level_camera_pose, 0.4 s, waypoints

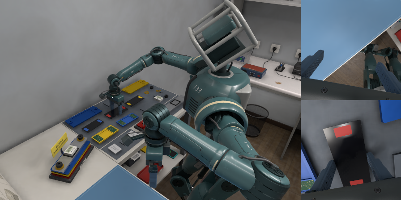R -199 830 1182, 0 100 0, -74 0 67, 66. L 22 590 515, 0 100 0, 8 0 100, 110. Base. Camera 849, 1 54 84, 100 -2 0
R450707546500600500426500567066 L505647379500600500508500600110 B500500500

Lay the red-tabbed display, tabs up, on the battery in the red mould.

R450702545500600500426500567061
